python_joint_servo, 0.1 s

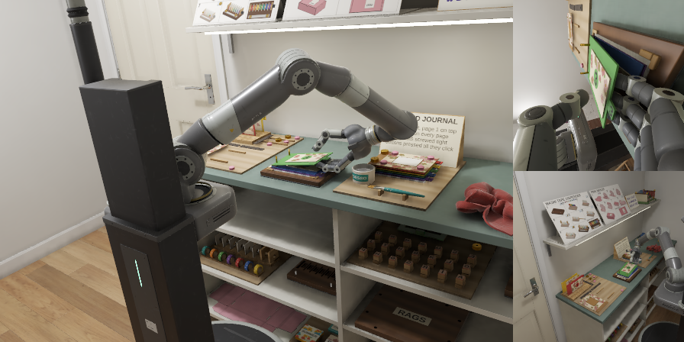R joints 51 52 17 79 -17 128 -6, 514 -168 900, -18 90 -40, 5 -40 -92, 28, tips 0 -27 176, 30 26 177, 0 25 178, -30 24 178. Torso joints 633. Base. Camera -722 -909 1435, 71 60 -37, 61 -79 -11
arm.servo_j([0.884, 0.916, 0.304, 1.371, -0.304, 2.239, -0.107])
arm.gripper.move(0.028)
arm.move_thumb(0.000, -0.027, 0.176)
arm.move_index(0.030, 0.026, 0.177)
arm.move_middle(0.000, 0.025, 0.178)
arm.move_ring(-0.030, 0.024, 0.178)
torso.move(0.633)
base.move(0.000, 0.000, 0.000)

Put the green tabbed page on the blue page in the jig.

arm.servo_j([0.856, 0.869, 0.279, 1.396, -0.290, 2.187, -0.066])
arm.move_index(0.030, 0.030, 0.178)
arm.move_ring(-0.030, 0.029, 0.178)
